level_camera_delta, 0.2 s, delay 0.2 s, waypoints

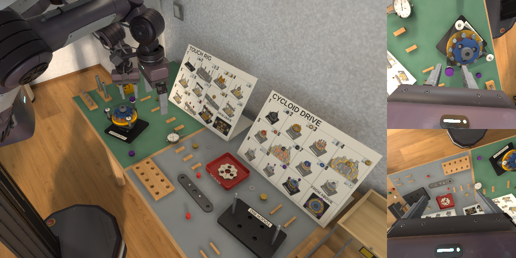R -108 469 631, 0 100 0, -45 0 89, 110. L -276 700 964, 0 100 0, -99 0 -13, 44. Base. Camera 869, 0 68 73, 100 0 0

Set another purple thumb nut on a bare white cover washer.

R500500500 L503499463500448500499 B501500500
